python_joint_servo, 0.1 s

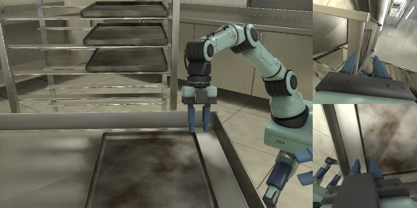R joints 4 28 10 57 -16 74 -39, 491 -240 881, 20 16 -97, 64 -77 0, 31. L joints 25 44 53 64 10 36 -163, 586 66 921, 53 -78 -33, 21 -25 95, 49. Torso joints 156. Camera 1202 145 1297, -73 -56 -39, -61 80 0
right.servo_j([0.073, 0.483, 0.183, 0.986, -0.282, 1.298, -0.680])
right.gripper.move(0.031)
left.servo_j([0.438, 0.760, 0.930, 1.114, 0.176, 0.636, -2.839])
left.gripper.move(0.049)
torso.move(0.156)

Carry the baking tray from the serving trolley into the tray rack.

right.servo_j([0.071, 0.511, 0.178, 1.021, -0.288, 1.236, -0.665])
left.servo_j([0.436, 0.762, 0.929, 1.110, 0.176, 0.639, -2.838])
